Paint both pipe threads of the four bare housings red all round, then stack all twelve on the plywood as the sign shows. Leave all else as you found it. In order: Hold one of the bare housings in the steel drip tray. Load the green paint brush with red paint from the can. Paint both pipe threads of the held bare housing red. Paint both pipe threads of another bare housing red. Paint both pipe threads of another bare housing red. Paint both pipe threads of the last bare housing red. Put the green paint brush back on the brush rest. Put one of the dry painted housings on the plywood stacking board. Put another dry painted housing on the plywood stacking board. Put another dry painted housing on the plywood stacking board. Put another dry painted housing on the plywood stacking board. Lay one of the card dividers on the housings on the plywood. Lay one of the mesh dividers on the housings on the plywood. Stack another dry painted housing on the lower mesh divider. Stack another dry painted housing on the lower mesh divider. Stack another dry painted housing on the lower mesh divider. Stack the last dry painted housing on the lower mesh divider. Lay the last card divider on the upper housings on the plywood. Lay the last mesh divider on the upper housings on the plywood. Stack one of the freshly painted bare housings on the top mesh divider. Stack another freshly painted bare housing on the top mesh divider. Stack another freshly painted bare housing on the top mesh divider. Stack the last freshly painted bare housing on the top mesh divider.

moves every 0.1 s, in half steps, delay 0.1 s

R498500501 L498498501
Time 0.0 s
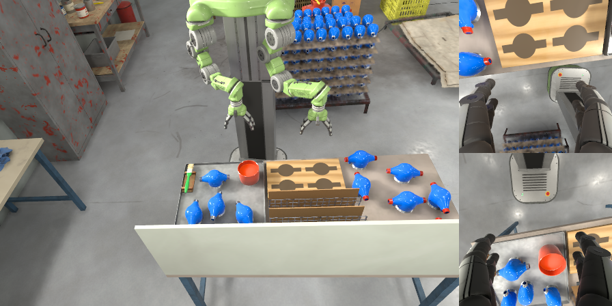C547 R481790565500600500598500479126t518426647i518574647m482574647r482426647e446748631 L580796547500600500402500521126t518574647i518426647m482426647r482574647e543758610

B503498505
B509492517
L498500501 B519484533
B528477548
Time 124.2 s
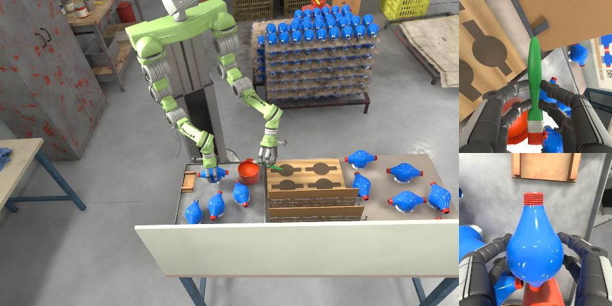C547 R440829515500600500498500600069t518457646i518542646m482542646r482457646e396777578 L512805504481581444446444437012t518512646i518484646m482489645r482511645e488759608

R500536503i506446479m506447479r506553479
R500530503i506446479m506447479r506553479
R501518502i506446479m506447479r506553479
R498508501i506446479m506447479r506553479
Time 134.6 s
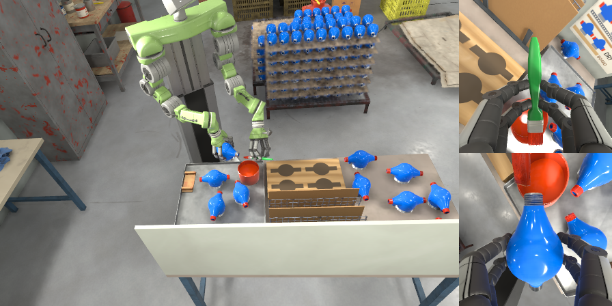C547 R459810538520598507448517416069t519457646i518542646m482542646r482457646e392764587 L506801514495575434427452452012t518512646i518484646m482489645r482511645e479766624

L531504514519488531500
L522504516515490526500
L509502518511492522500
L491504522508494514500
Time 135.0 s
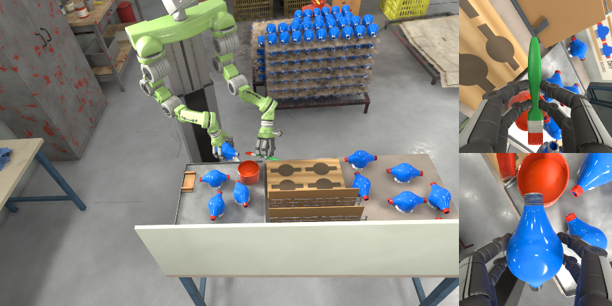C547 R460810538520598507448517416069t519457646i518542646m482542646r482457646e392764587 L511803518482580443443444440012t518512646i518484646m482489645r482511645e484763620

L481504522505496506500
L482500513
hold
hold
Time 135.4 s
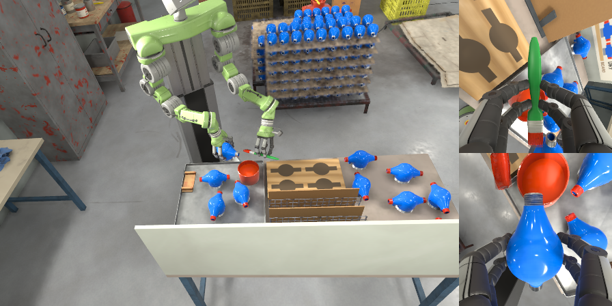C547 R459810539521598507448517416069t519457646i518542646m482542646r482457646e392764587 L509803520481581444446444438012t518512646i518484646m482489645r482511645e482763622

hold
hold
hold
hold
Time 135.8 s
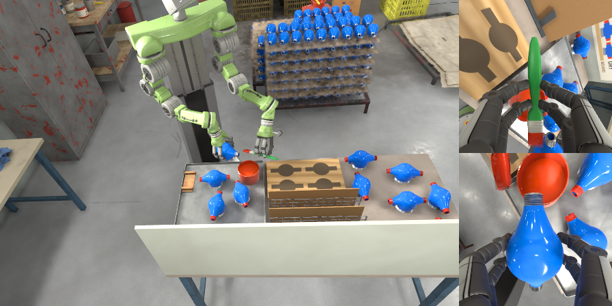C547 R459810538520598507448517416069t519457646i518542646m482542646r482457646e392764587 L509803520481581444446444438012t518512646i518484646m482489645r482511645e482763621

R498496501
Ri501448480m501448480r501554480
Ri501448480m501448480r501554480
Ri501447480m501448480r501554480
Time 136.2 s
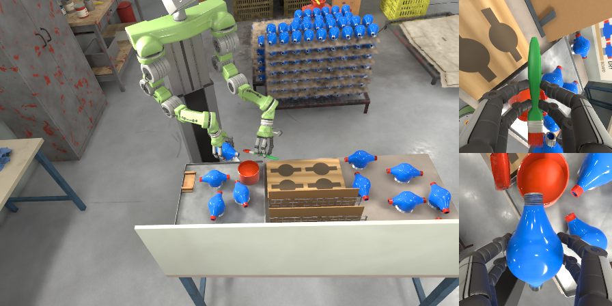C547 R459810538520598507448517416069t519457646i518542646m482542646r482457646e392764587 L509803520481581444446444438012t518512646i518484646m482489645r482511645e482763621

Ri501447480m501448480r501554480 L497500502
Ri501447480m501448480r501554480 L485506504
Ri501447479m501448480r501554480 L474510502
Ri501447479m501448480r501554480 L468510497
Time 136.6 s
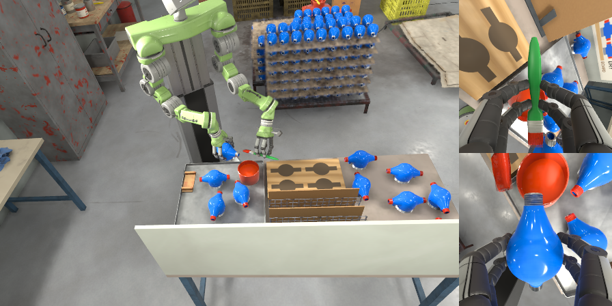C547 R460810538520598507448517416069t519457646i518542646m482542646r482457646e392764587 L506805520481581444446444438012t518512646i518484646m482489645r482511645e481763622

Ri501448480m501448480r501554480 L469510489
Ri501448480m501448480r501554480 L476516485501500502500
Ri501447480m501448480r501554480 L486520485
Ri501447479m501448480r501554480 L495514486
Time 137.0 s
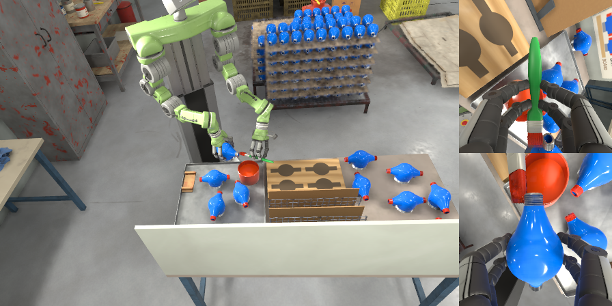C547 R459810538521598507448517416069t519457646i518542646m482542646r482457646e392764587 L502808517480581445446444437012t518512646i518484646m482489645r482510645e481764621

Ri501447479m501448480r501554480 L499506488
Ri502447480m502448480r502554480 L500500490
Ri502447480m502448480r502554480 L499498488
Ri502447480m502448480r502554480 L494496489
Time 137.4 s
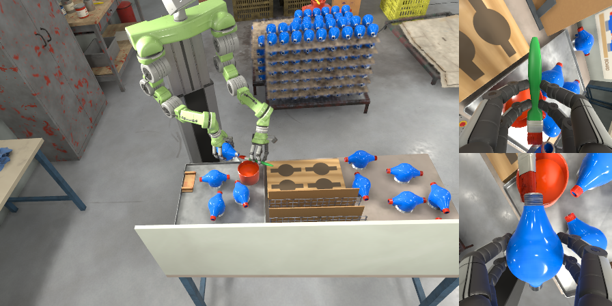C547 R459810538521598507448517416069t519457646i518542646m482542646r482457646e392764587 L502809515480581445446444437012t518512646i518484646m482488646r482510645e481764619

R497496502500500500500i502447480m502448480r502554480 L490492487
Ri502447480m502448480r502554480 L484484482
R498496501i502447480m502448480r502554480 L479476476
Ri502447479m502448480r502554480 L477472477
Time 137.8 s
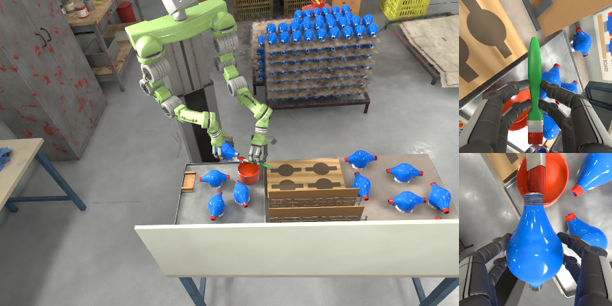C547 R459810538521598507448517416069t519457646i518542646m482542646r482457646e392764587 L499807510480581445446444437012t518512646i518484646m482489646r482511645e482763616

Ri502447480m502448480r502554480 L482476483
Ri502448480m502448480r502554480 L485482494
Ri502448480m502448480r502554480 L488484501
Ri502448480m502448480r502554480 L490484507
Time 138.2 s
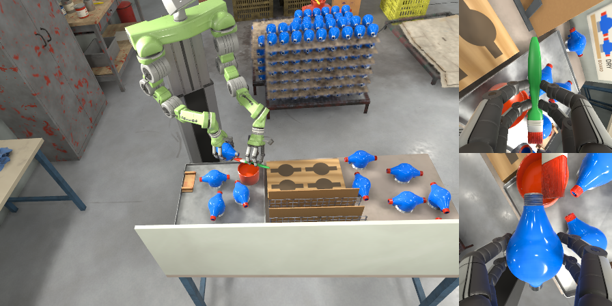C547 R459810538521598507448517416069t519457646i518542646m482542646r482457646e392764587 L496804508481581445446444437012t518512646i518484646m482489646r482511645e481762615

Ri502448480m502448480r502554480 L494482509
Ri502448480m502448480r502554480 L499480516
Ri502448480m502448480r502554480 L503480518
Ri502448479m502448480r502554480 L506482515
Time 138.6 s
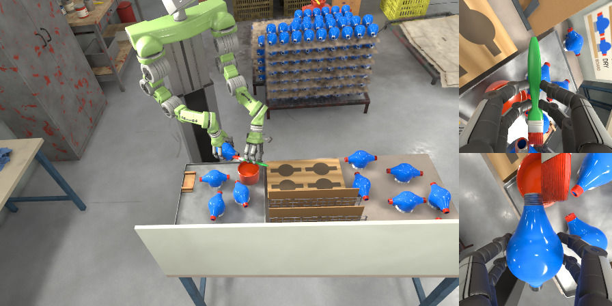C547 R459811538521598507448517416069t519457646i518542646m482542646r482457646e392764587 L495800510481581444446444437012t519512646i518484646m482489646r482511645e481761616

Ri502448479m502448480r502554480 L508488511
Ri502448479m502448480r502554480 L512492509
Ri502448479m502448480r502554480 L513496508
Ri502448479m502448480r502554480 L510500510
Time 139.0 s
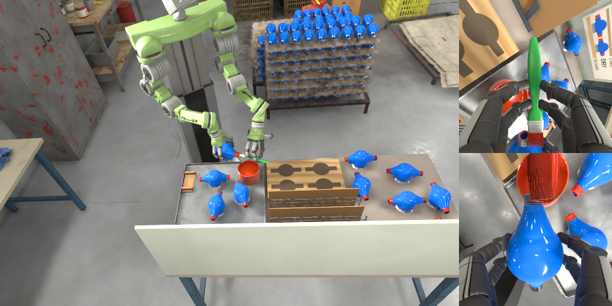C547 R459811538520598507448517416069t519457646i518542646m482542646r482457646e392764587 L498798511480581445446444437012t519512646i518484646m482489645r482511645e481760617

Ri502448479m502448480r502554480 L509504516
Ri502447479m502448480r502554480 L514512522
Ri502447479m502448480r502554480 L519520528
Ri502447479m502448480r502554480 L519522528
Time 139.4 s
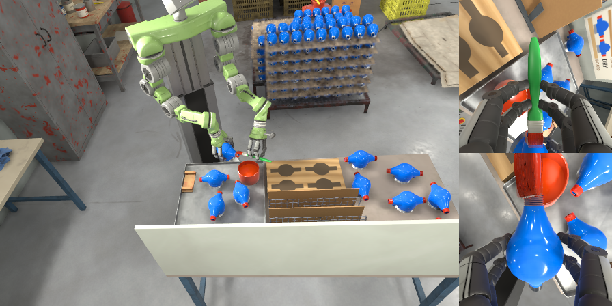C547 R459811538520598507448517416069t519457646i518542646m482542646r482457646e392764587 L501800515480581445446444437012t518512646i518484646m482489646r482511645e481761620

Ri502447479m502448480r502554480 L515520524
Ri502447479m502448480r502554480 L506516515
Ri502447479m502448480r502554480 L499514508
Ri502447479m502448480r502554480 L492512503
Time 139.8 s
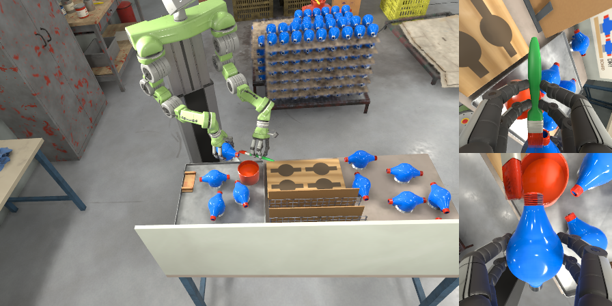C547 R459811538520598507448517416069t519457646i518542646m482542646r482457646e392764587 L503804519480581445446444437012t518512646i518484646m482489646r482510645e481762622

Ri502447479m502448480r502554480 L493514500
Ri502447479m502448480r502554480 L492516493
Ri502447479m502448480r502554480 L492520489
Ri502447480m502448480r502554480 L495516486
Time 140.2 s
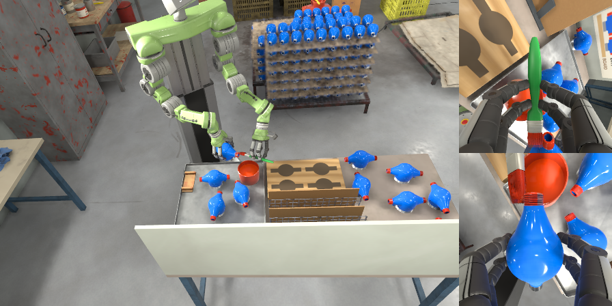C547 R459810538521598507448517416069t519457646i518542646m482542646r482457646e392764587 L502808518480581445446444437012t518512646i518484646m482489646r482510645e481764621

Ri502447479m502448480r502554480 L498506487
Ri502447479m502448480r502554480 L499500488
Ri502447479m502448480r502554480 L499498488
Ri502447480m502448480r502554480 L496496488
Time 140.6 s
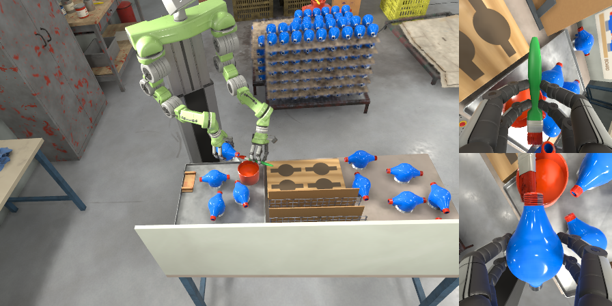C547 R459810538521598507448517416069t519457646i518542646m482542646r482457646e392764587 L502810514480581445446444437012t518512646i518484646m482489646r482510645e481764619

Ri502447480m502448480r502554480 L492492489
Ri502447480m502448480r502554480 L484482482
Ri502448479m502448480r502554480 L476476475
Ri502447479m502448480r502554480 L477474477
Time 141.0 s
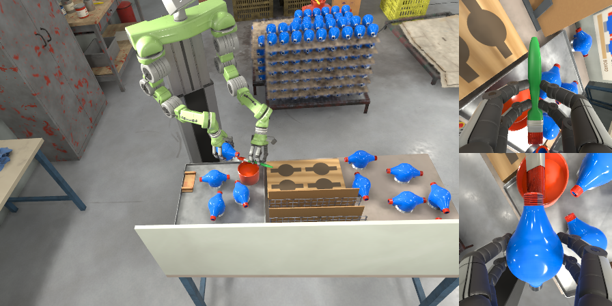C547 R459810538521598507448517416069t519457646i518542646m482542646r482457646e392764587 L499807511480581445446444437012t518512646i518484646m482489646r482510645e482762616

Ri502447479m502448480r502554480 L482476483
Ri502448480m502448480r502554480 L485480494
Ri502448480m502448480r502554480 L490484503
Ri502448479m502448480r502554480 L492486509
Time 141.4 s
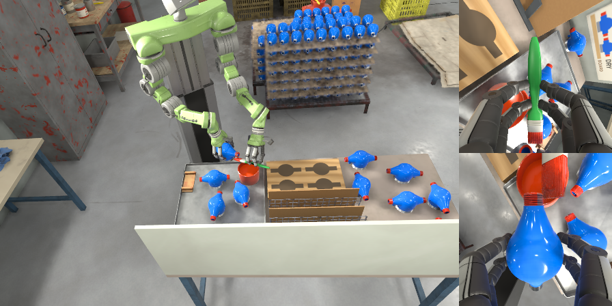C547 R459810538521598507448517416069t519457646i518542646m482542646r482457646e392764587 L496803508481581445446444437012t518512646i518484646m482489646r482511645e481761615

Ri502448480m502448480r502554480 L493484510
Ri502448480m502448480r502554480 L498480514
Ri502448480m502448480r502554480 L503478518
Ri502448479m502448480r502554480 L506482515
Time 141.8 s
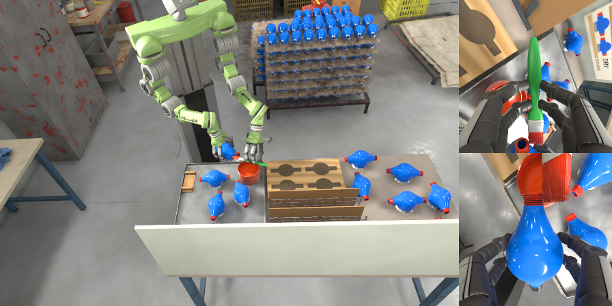C547 R459811538521598507448517416069t519457646i518542646m482542646r482457646e392764587 L496799510481581444446444437012t519512645i518484646m482489646r482511645e481760617

Ri503448479m503448480r503554480 L510488510
Ri503448479m503448480r503554480 L512492509
Ri503448479m503448480r503554480 L512494509
Ri503448479m503448480r503554480 L510500510
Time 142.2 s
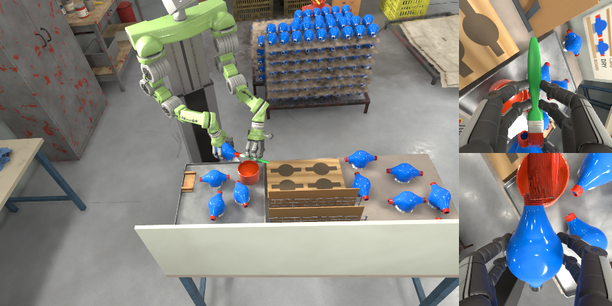C547 R459811538520598507448517416069t519457646i518542646m482542646r482456646e392764587 L498798512480581445446444437012t519512645i518484646m482489646r482511645e481759617

Ri503448479m503448480r503554480 L511504514
Ri503448479m503448480r503554480 L514512522
Ri503447479m503448480r503554480 L519520528
Ri503447479m503448480r503554480 L519522528
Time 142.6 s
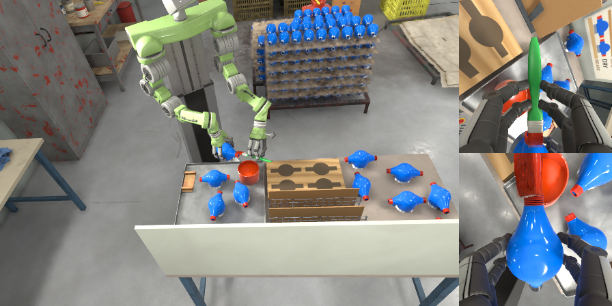C547 R459811538520598507448517416069t519457646i518542646m482542646r482457646e392764587 L500800515480581445446444437012t518512646i518484646m482489646r482511645e481760620

Ri503448479m503448480r503554480 L515520524
Ri503448479m503448480r503554480 L505516514
Ri503447479m503448480r503554480 L499514508
Ri503447479m503448480r503554480 L494514505
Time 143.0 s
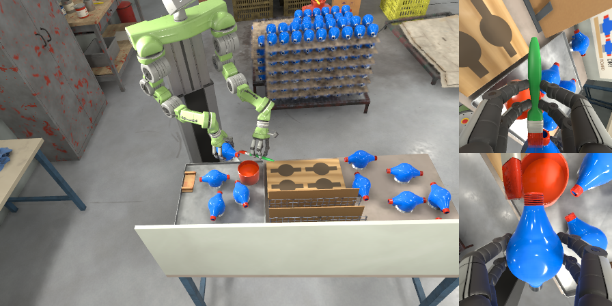C547 R459811538520598507448517416069t519457646i518542646m482542646r482457646e392764587 L503804518480581445446444437012t518512646i518484646m482489646r482510645e481762622

Ri503447479m503448480r503554480 L498512504
Ri503447479m503448480r503554480 L522500506
Ri503448479m503448480r503554480 L544488512
Ri503448479m503448480r503554480 L536488511
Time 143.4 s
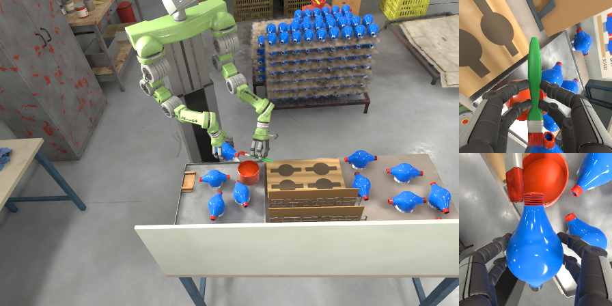C547 R459810538521598507448517416069t519457646i518542646m482542646r482457646e392764587 L507805520480581445446444437012t518512646i518484646m482489646r482510645e482762622

Ri503448479m503448480r503554480 L515494506
Ri503448479m503448480r503554480
Ri503448479m503448480r503554480
Ri503448479m503448480r503554480
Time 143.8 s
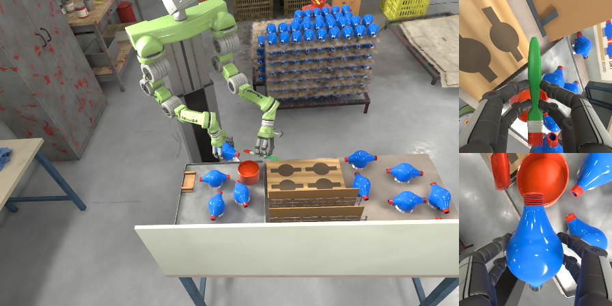C547 R459811538521598507448517416069t519457646i518542646m482542646r482457646e392764587 L509804520480581445446444437012t518512646i518484646m482489646r482510645e483762621

Ri503448479m503448480r503554480
Ri503448479m503448480r503554480
Ri503448479m503448480r503554480
R494494505500504500500i503448479m503448480r503554480 L502496496499500498500
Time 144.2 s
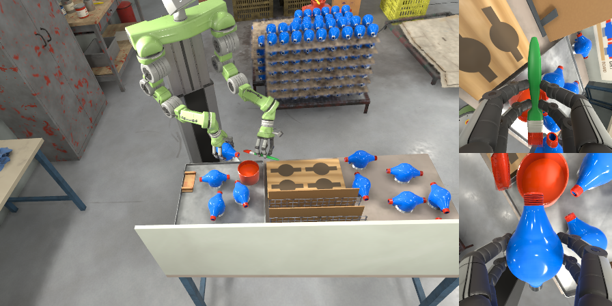C547 R459811538521598507448517416069t519457646i518542646m482542646r482457646e392764587 L509804520480581445446444437012t518512646i518484646m482489646r482510645e483762621

R486494511501510502500i503448479m503448480r503554480 L507490490498502497500
R473494518503516500500i503448479m503448480r503554480 L505486486496504491500
R465496524506522501500i503448479m503448480r503554480 L493488488491506484500
R465496524506524501500i503448479m503448480r503554480 L480490487487508477500
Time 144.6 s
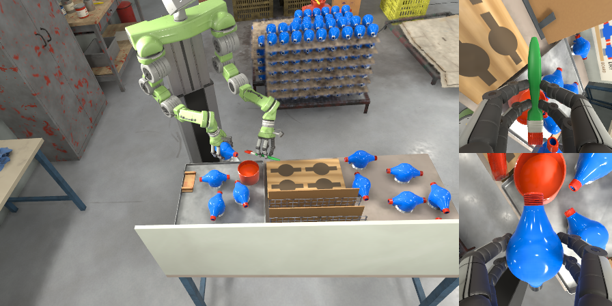C547 R456810540521598507441518421069t519457646i518542646m482542646r482457646e388765590 L510803518483580443442445440012t518512646i518484646m482489646r482510645e483762620

R470496520504520502500i503448479m503448480r503554480 L472492489484510472500
R481496512508538504500i503448479m503448480r503554480 L469492489483512468500
R492496506515572506500i503448479m503448480r503554480 L469494489483512468500
R498496501520596507500i503447479m503448480r503554480 L468494487481512469500
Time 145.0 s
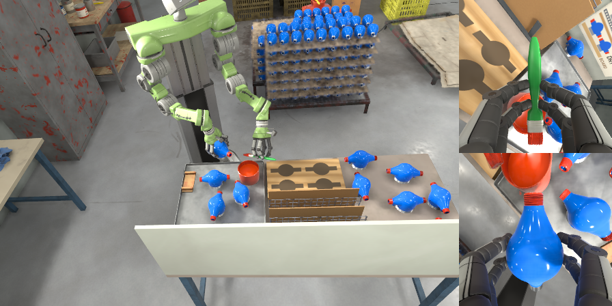C547 R451810544521598507423521440069t519457646i518542646m482542646r482457646e385766593 L505801515494576435427453450012t518512646i518484646m482489646r482510645e478765626

R500496500522602509500i503447479m503448480r503554480 L469496489481514469500
R500496503522604509500i503448479m503448480r503554480 L469496489480514467500
R500496503520604507500i503448479m503448480r503554480 L470500490481512469500
R500496503520604507500i503448479m503448480r503554480 L472510493485510474500
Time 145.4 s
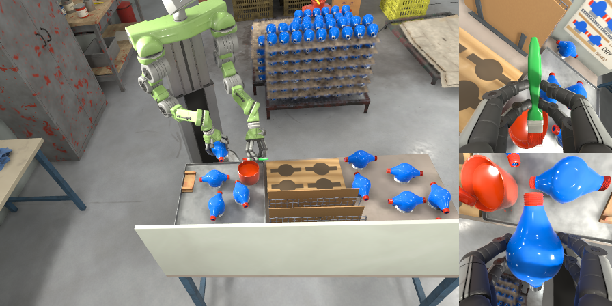C547 R451810544520598507402519511069t519457646i518542646m482542646r482457646e386770592 L499801511504567426414465464012t518512646i518484646m482489646r482510645e474769632

R498496501523604507500i503448479m503448480r503554480 L476524495489508478500
R498494501523604507500i503447479m503448480r503554480 L483546501492506486500
R498496501522604509500i503448479m503448480r503554480 L489562506
R500496503522604509500i503448479m503448480r503554480 L493562508
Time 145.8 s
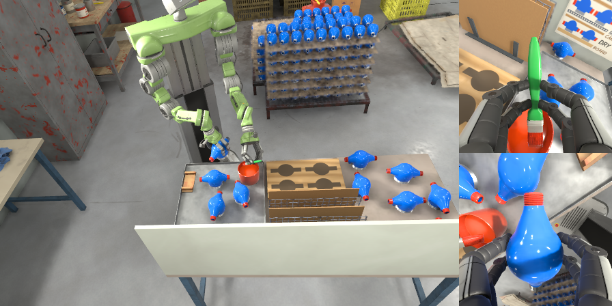C547 R451810544520598507437507577069t519457646i518542646m482542646r482457646e387773592 L495808510509561421408475471012t518512646i518484646m482489646r482510645e473773635

R500496503522606509500i503448479m503448480r503554480e505510496 L496550508
R500494503522606509500i503448479m503448480r503554480 L498520504
R498496501522604509500i503448479m503448480r503554480 L501484502
R504494499516580505500i503448479m503448480r503554480 L503452498
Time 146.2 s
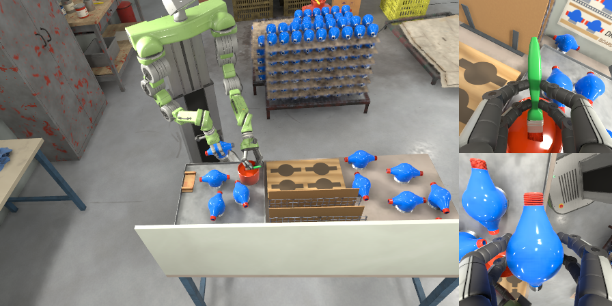C547 R451810544520598508517489598069t519457646i518542646m482542646r482456646e388776591 L495814511509561421408475471012t518512646i518484646m482489646r482510645e473775636

R512496493510546503500i503448479m503448480r503554480 L503434498
R525494486506526501500i503448479m503448480r503554480 L508434497504498505500
R533494480506524501500i503448479m503448480r503554480 L516446501506496511500m500544467
R531492481504522502500i503448479m503448480r503554480 L522466506510492520500
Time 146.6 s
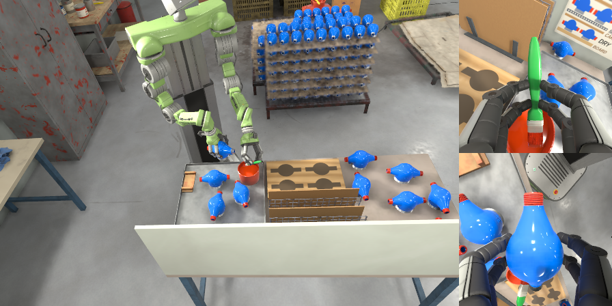C547 R455810541520598508542484590069t519457646i518542646m482542646r482456646e392777587 L496803510508562422409473469012t518512646i518484646m482489646r482510645e474771634

R525492486503518500500i503448479m504448480r503554480 L527484509515490526500
R514494492i504448479m504448480r504554480 L531494511517488529500
R506496498500504500500i504448479m504448480r504554480 L532498513517488532500
Ri504448479m504448480r504554480 L531502514517488532500
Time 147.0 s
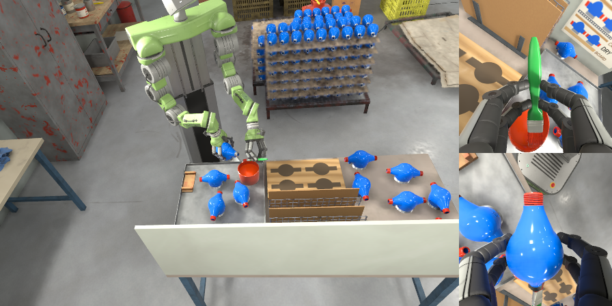C547 R459810538520598508551483584069t519457646i518542646m482542646r482456646e395777584 L502801512501571429418460459012t518512646i518484646m482489646r482510645e476767628

Ri504448479m504448480r504554480 L531502514519486531500
Ri504448479m504448480r504554480 L534502515519486531500
Ri504448479m504448480r504554480 L534504515517488532500
Ri504448479m504448480r504554480 L525504516515490529500
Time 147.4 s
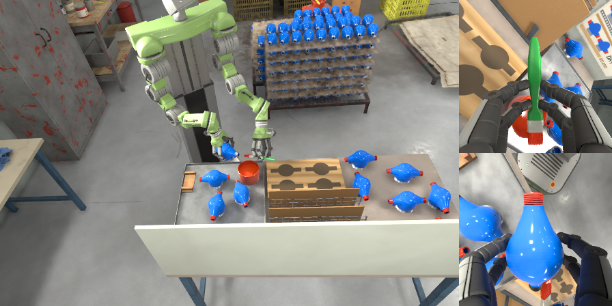C547 R459810539520598508552483584069t519457646i518542646m482542646r482456646e395777584 L510802515488578439435447445012t518512646i518484646m482489646r482510645e481763621

Ri504448479m504448480r504554480 L513504518514490525500
R497494502i504448479m504448480r504554480 L497502520511492517500
Ri504448479m504448480r504554480 L485502519506496508500
Ri504448479m504448480r504554480 L481504517
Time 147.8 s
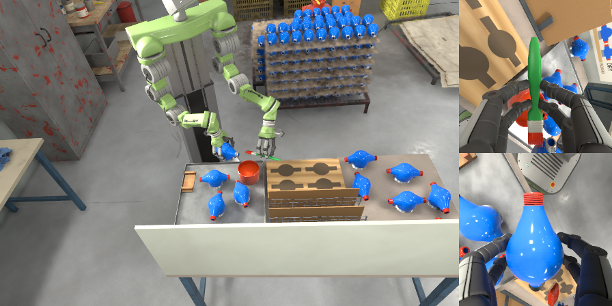C547 R459810539520598508551483584069t519457646i518542646m482542646r482456646e395777584 L510803519481581444446444437012t518512646i518484646m482489646r482510645e483761620

Ri504448479m504448480r504554480
Ri504448479m504448480r504554480
R500496500i504448479m504448480r504554480
Ri504448479m504448480r504554480
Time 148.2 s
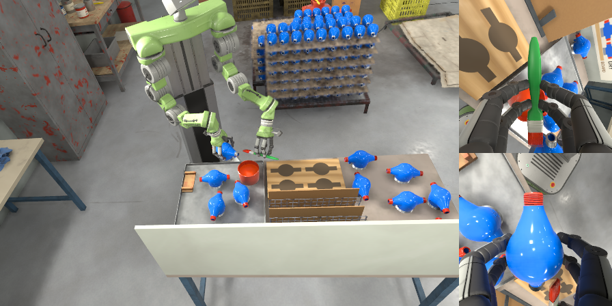C547 R459810539520598508551483584069t519457646i518542646m482542646r482456646e395777584 L509803520481581444446444437012t518512646i518484646m482489646r482510645e482761621

Ri504448480m504448481r504554480
Ri504448480m504448481r504554480
Ri504448479m504448480r504554480
Ri504448479m504448480r504554480 L495498504
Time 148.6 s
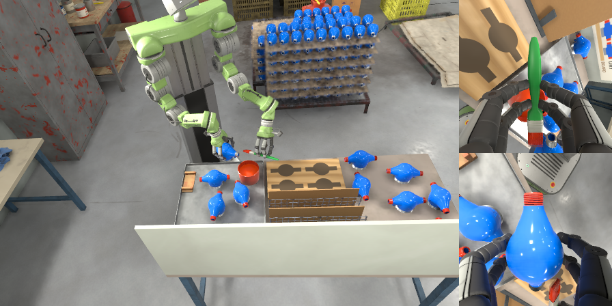C547 R459810538520598508551483584069t519457646i518542646m482542646r482456646e395777584 L509804520481581444446444437012t518512646i518484646m482489646r482510645e482761621

Ri504448479m504448480r504554480 L482502503501500502500
Ri504448480m504448481r504554480 L471508502
Ri504448480m504448481r504554480 L468510497
Ri504448479m504448480r504554480 L470510490
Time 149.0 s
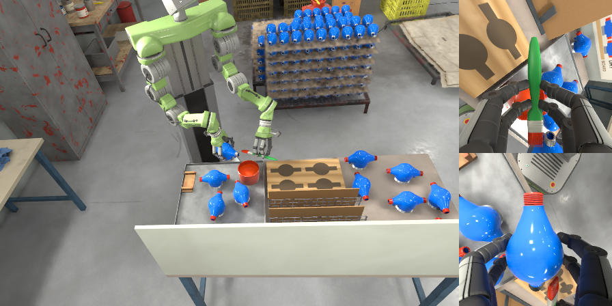C547 R459810538520598508551483584069t519457646i518542646m482542646r482456646e395777584 L505805520480581445446444437012t518512646i518484646m482489646r482510645e481762622

Ri504448479m504448480r504554480 L478514487498500501500
Ri504448479m504448480r504554480 L486518485
Ri504448480m504448481r504554480 L495512486
Ri504448480m504448481r504555480 L499506488
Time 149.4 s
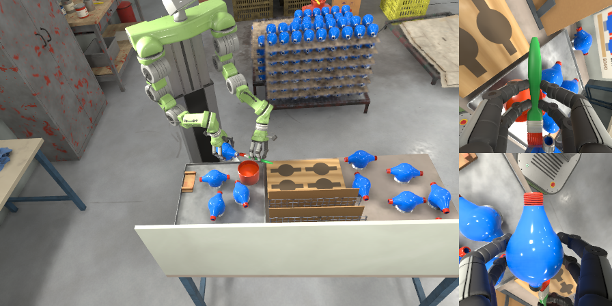C547 R459810538520598508552483584069t519457646i518542646m482541646r482456646e395777584 L501808517480581445446444437012t518512646i518484646m482488646r482510645e481763621

Ri504448480m504448481r504555480 L500500487
Ri504448479m504448480r504555480 L499498488
Ri504448479m504448480r504554480 L494494489
Ri504448479m504448480r504554480 L489490486
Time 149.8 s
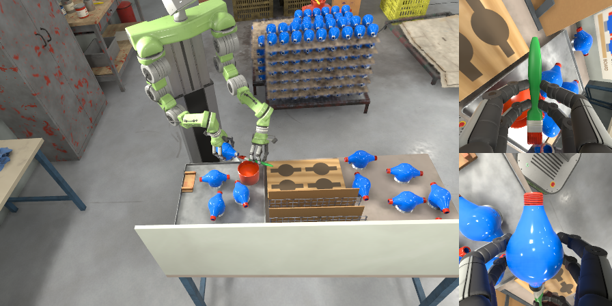C547 R459810538521598508552483584069t519457646i518542646m482542646r482456646e395777584 L501809514480581445446444438012t518512646i518484646m482488646r482510645e482763619

Ri504448480m504448481r504554480 L481482479
Rt499535491i504448479m504448480r504554480 L476474475
Ri504448479m504448480r504554480 L479474479
Ri504448479m504448480r504554480 L484478485
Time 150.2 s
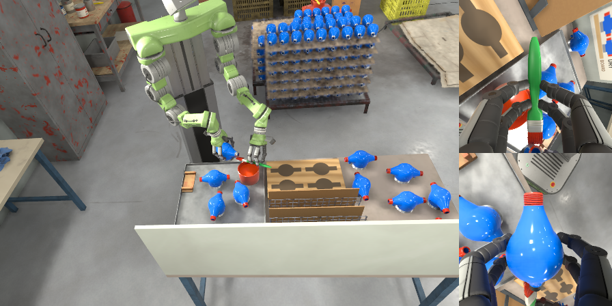C547 R459810538520598508551483584069t519457646i518542646m482542646r482456646e395777584 L497805508480581444446444437012t518512645i518484646m482488646r482510645e482761615

Ri504448479m504448480r504554480 L486484495
Ri504448479m504448480r504554480 L489486506
Ri504448479m504448480r504554480 L492484509
Ri504448479m504448480r504554480 L496482511
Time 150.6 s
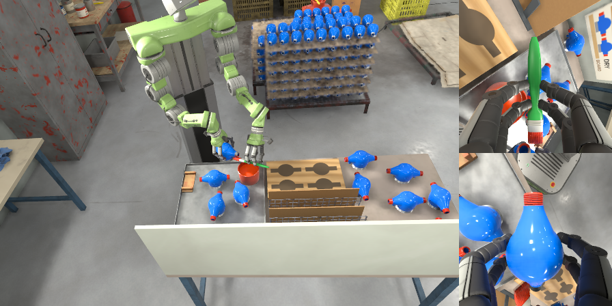C547 R459810539520598508551483584069t519457646i518542646m482542646r482457646e395777584 L495802508480581444446443437012t518512645i518484646m482489646r482511645e481760615

Ri504448479m504448480r504554480 L499478516
Ri504448479m504448480r504554480 L503478518
Ri504448479m504448480r504554480 L508484514
Ri504448479m504448480r504554480 L510490510
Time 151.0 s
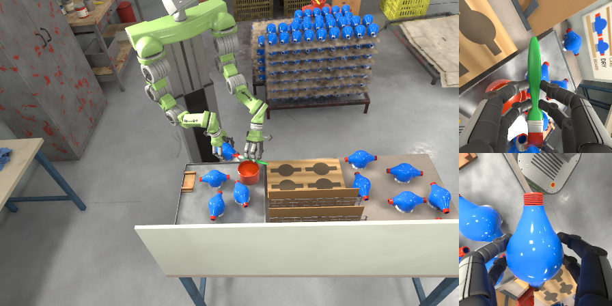C547 R459810539520598508551483584069t519457646i518542646m482542646r482457646e395777584 L496798510480581444446443437012t519512645i518484646m482489646r482511645e481759617

Ri504448479m504448480r504554480 L512494509
Ri504448479m504448480r504554479 L512496509
Ri504448479m504448480r504554479 L510500510
Ri504448480m504448481r504554480 L509506516
